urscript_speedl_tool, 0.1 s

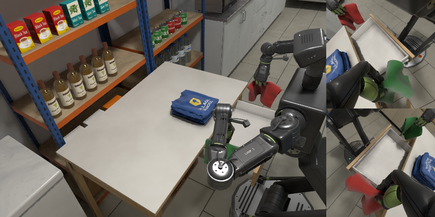R 529 937 1284, 23 91 34, -50 41 -76, 4, tips 14 29 125, 22 48 125, 4 48 126, -13 48 122, -27 49 109. L 208 944 823, -24 91 -33, -52 -41 -75, 5, tips 15 -26 125, 21 -46 124, 5 -46 125, -13 -47 121, -28 -49 109. Base. Camera 1872, -6 64 77, 100 10 0

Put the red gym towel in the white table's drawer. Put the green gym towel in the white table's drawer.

speedl(in_tool([0.007, -0.024, 0.140, 0.00, 0.00, 0.00]), a=5) # right
rq_move(254) # right
set_thumb([0.000, 0.000, 0.000]) # right
set_index([0.000, 0.000, 0.000]) # right
set_middle([0.000, 0.000, 0.000]) # right
set_ring([0.000, 0.000, 0.000]) # right
set_little([0.000, 0.000, 0.000]) # right
speedl(in_tool([0.003, 0.004, 0.131, 0.00, 0.00, 0.00]), a=5) # left
rq_move(255) # left
set_thumb([0.000, 0.000, 0.000]) # left
set_index([0.000, 0.000, 0.000]) # left
set_middle([0.000, 0.000, 0.000]) # left
set_ring([0.000, 0.000, 0.000]) # left
set_little([0.000, 0.000, 0.000]) # left
set_base([0.000, 0.000, 0.00])
